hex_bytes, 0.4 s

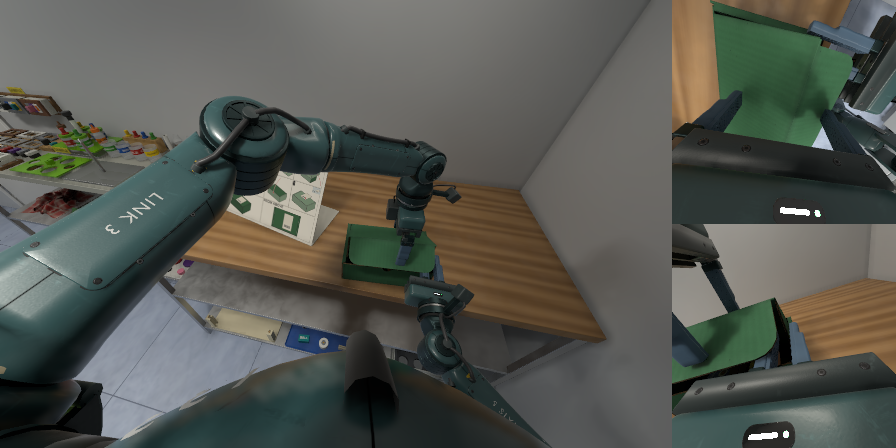R 229 450 340, 22 0 98, 97 7 -22, 17. L 154 415 370, 0 100 0, -15 0 -99, 110. Base. Head 6 44. Camera 554, 0 69 72, 100 0 0

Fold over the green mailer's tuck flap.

81480672E800800800D8E80080080080080080000D800800800800800
